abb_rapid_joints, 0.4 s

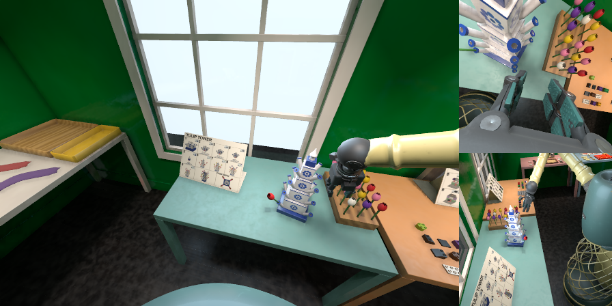R joints 142 44 34 130 -94 -64 71, 628 -267 309, 30 -22 -93, 2 -97 24, 44. Torso joints 651. Base. Camera 133 23 793, 76 21 -61, 27 -96 0
MoveAbsJ [141.6,43.8,33.9,129.8,-93.6,-63.8,70.5], vmax, fine, tool0;
g_MoveTo 43.6;
Set_torso [651.4];
Set_base [0.0,0.0,0.0];

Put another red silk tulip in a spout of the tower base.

MoveAbsJ [142.3,55.9,29.4,118.4,-85.4,-63.1,47.0], vmax, fine, tool0;
